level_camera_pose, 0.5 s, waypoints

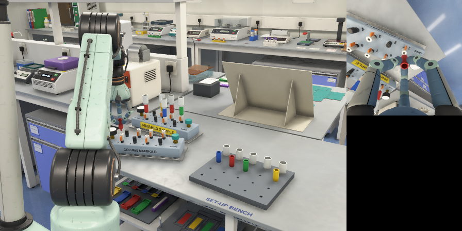R -223 492 1212, 0 100 1, -94 -1 34, 12, tips 0 -13 146, 12 7 146, -12 7 146. Base. Camera 635, -1 37 93, 100 4 0
R444623553500600501406499534012t500500500i500500500m500500500 B500500500

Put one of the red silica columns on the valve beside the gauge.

R445625553500600501406499534000t500514493i481490488m518489489
